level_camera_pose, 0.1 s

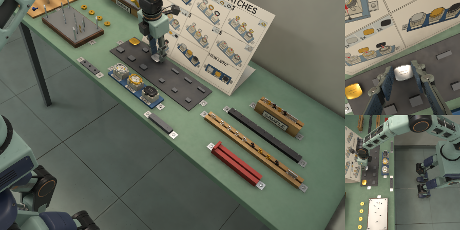R 28 759 893, 16 98 14, 64 0 -76, 39. Base. Camera 1616, 8 78 62, 99 -11 0
R507690473516598514564500424039 B500500500

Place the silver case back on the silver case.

R507689473516598514565500424034
